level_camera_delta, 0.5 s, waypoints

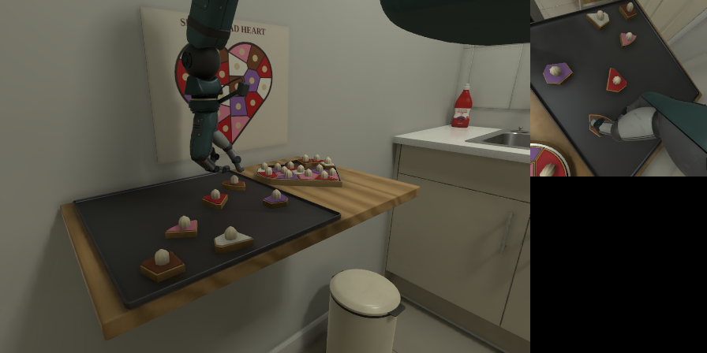R -95 188 667, 38 80 46, -51 60 -61, 0, tips 56 37 119, 20 43 118, 5 40 64. Base. Camera 234, 0 30 96, 100 1 0

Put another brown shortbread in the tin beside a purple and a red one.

R500517501t500498500i500500500m500500500 B500500500
